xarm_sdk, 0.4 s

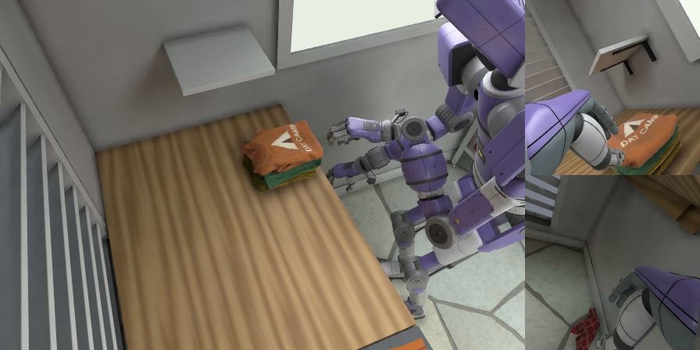R 342 -208 573, 0 0 -100, 94 -34 0, 52, tips 15 13 125, 22 80 126, 3 80 125, -12 80 122. L 420 -110 948, 57 -19 -80, -81 4 -59, 24, tips 15 -28 125, 21 -66 125, 4 -66 125, -12 -66 122. Base. Camera 663 724 1823, -1 -62 -78, -100 2 0
right.set_servo_cartesian([342.0, -207.6, 573.2, -180.0, 0.2, 70.3])
right.set_gripper_position(464)
right.move_thumb(14.5, 13.0, 124.7)
right.move_index(21.5, 80.5, 125.6)
right.move_middle(3.4, 80.4, 125.4)
right.move_ring(-12.4, 80.5, 121.6)
left.set_servo_cartesian([420.5, -109.8, 948.3, -143.6, -7.2, -98.3])
left.set_gripper_position(209)
left.move_thumb(14.7, -27.5, 124.7)
left.move_index(20.7, -65.8, 125.4)
left.move_middle(4.1, -66.3, 125.1)
left.move_ring(-12.4, -66.3, 121.6)
base.move(0.0, 0.0, 0.0)

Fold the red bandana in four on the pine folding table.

right.set_servo_cartesian([341.8, -207.6, 573.1, -180.0, 0.1, 70.3])
right.set_gripper_position(469)
right.move_thumb(14.7, 13.0, 124.7)
right.move_index(22.2, 80.5, 125.5)
right.move_ring(-12.9, 80.5, 121.9)
left.set_servo_cartesian([420.4, -109.9, 948.3, -143.6, -7.2, -98.3])
left.move_thumb(14.6, -26.9, 124.5)
left.move_index(20.6, -66.5, 125.6)
left.move_middle(4.1, -66.2, 125.0)
base.move(-14.1, -19.0, 1.6)
